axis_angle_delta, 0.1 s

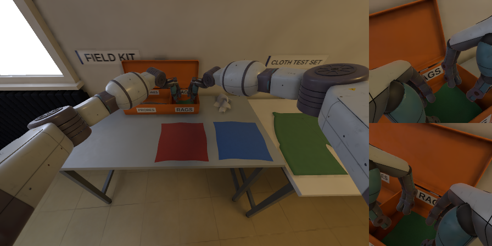R 970 -43 928, -1 30 -95, 98 18 5, 30, tips 21 33 153, 30 83 154, 6 83 154. L 964 47 926, -1 -30 -95, -99 16 -4, 29, tips 21 -33 153, 30 -83 154, 6 -83 154. Base. Head 0 45. Camera 195 0 1448, 71 0 -71, 0 -100 0

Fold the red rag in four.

right position: -0.2 0.0 0.5; rotation: 0.00 1.00 0.00 0.5; gripper: 2.9; thumb: 0.0 0.0 0.0; index: 0.0 0.0 0.0; middle: 0.0 0.0 0.0
left position: -0.1 0.0 0.6; rotation: 0.00 1.00 0.00 0.5; gripper: 2.9; thumb: 0.0 0.0 0.0; index: 0.0 0.0 0.0; middle: 0.0 0.0 0.0
base: 0.0 0.0 0.0
